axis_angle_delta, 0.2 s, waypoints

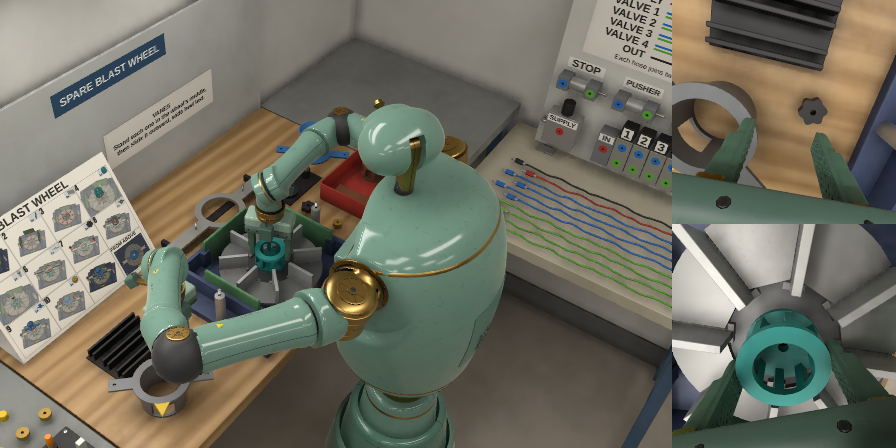R 394 -33 74, 0 0 -100, -96 -28 0, 75. L 431 297 91, 1 -1 -100, -12 -99 1, 54. Base. Camera -318 1110 1438, 31 -66 -69, -88 -47 5

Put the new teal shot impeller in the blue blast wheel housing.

right position: 0.0 -0.1 0.0; rotation: 1.00 0.09 0.00 0.7; gripper: 6.5
left position: 0.0 0.0 0.0
base: 0.0 0.0 0.0
